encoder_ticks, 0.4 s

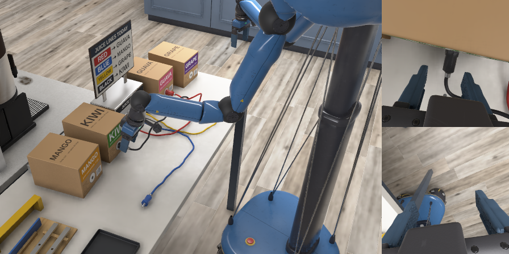R joints 18 28 81 0 -108 -18, 568 -378 121, 0 0 -100, 0 -100 0, 94. L joints 42 13 91 8 -88 -25, 468 527 69, 29 8 -95, 28 -96 0, 56. Torso joints 780. Base. Camera -500 1380 1133, 49 -62 -61, -78 -63 2
2258,2363,2965,2048,816,1838,94,2528,2197,3085,2134,1042,1761,56,780,0,0,2048

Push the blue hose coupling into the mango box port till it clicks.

2258,2363,2966,2048,816,1838,94,2575,2153,3195,2075,996,1963,56,780,0,0,2048
